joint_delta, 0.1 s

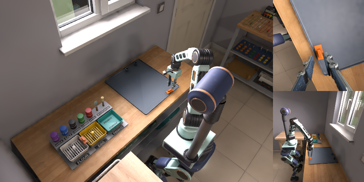R joints 53 25 16 113 -10 44 -113, 365 -285 89, -1 0 -100, 99 -16 -1, 30. Torso joints 309. Base. Camera -187 792 1364, 42 -50 -76, -74 -67 4

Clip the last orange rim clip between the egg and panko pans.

R495515496499494487506500 B500500500
